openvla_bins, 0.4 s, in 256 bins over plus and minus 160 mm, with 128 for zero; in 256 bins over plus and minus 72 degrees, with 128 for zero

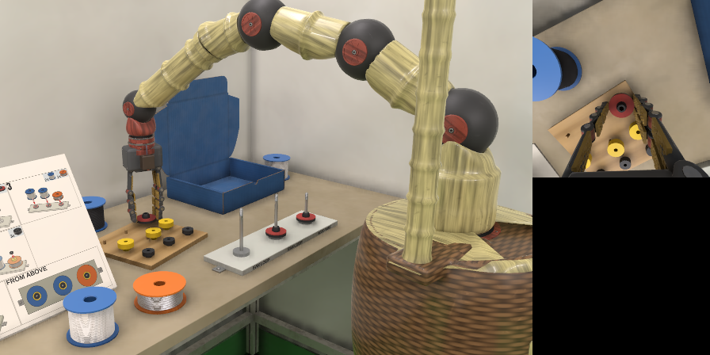R -315 90 1526, -1 95 30, 86 -14 49, 50. Base. Camera 596, 1 -95 -30

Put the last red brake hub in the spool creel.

149 84 98 131 127 130 76 128 128 128
